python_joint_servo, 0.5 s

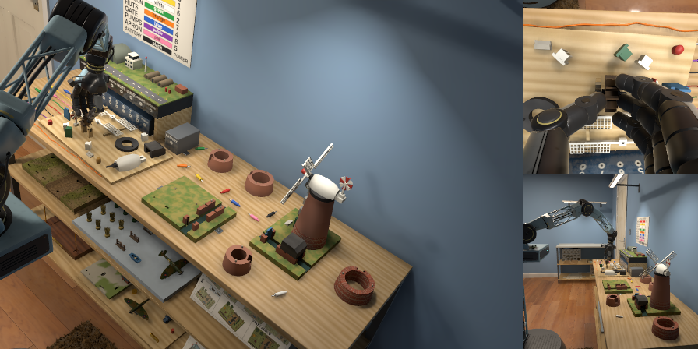R joints -23 62 23 66 -15 59 -44, 721 506 110, -14 7 -99, 6 100 7, 13, tips 0 -18 175, 30 14 177, 0 18 178, -30 13 177. Torso joints 578. Base. Camera -250 -865 1106, 70 41 -58, 60 -78 18
arm.servo_j([-0.396, 1.084, 0.407, 1.160, -0.256, 1.022, -0.760])
arm.gripper.move(0.013)
arm.move_thumb(0.000, -0.018, 0.175)
arm.move_index(0.030, 0.014, 0.177)
arm.move_middle(0.000, 0.018, 0.178)
arm.move_ring(-0.030, 0.013, 0.177)
torso.move(0.578)
base.move(0.000, 0.000, 0.000)

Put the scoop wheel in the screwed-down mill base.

arm.servo_j([-0.302, 0.961, 0.396, 1.346, -0.269, 0.961, -0.797])
arm.gripper.move(0.000)
arm.move_thumb(0.000, -0.015, 0.174)
arm.move_index(0.030, 0.013, 0.177)
arm.move_middle(0.000, 0.013, 0.177)
arm.move_ring(-0.030, 0.014, 0.177)
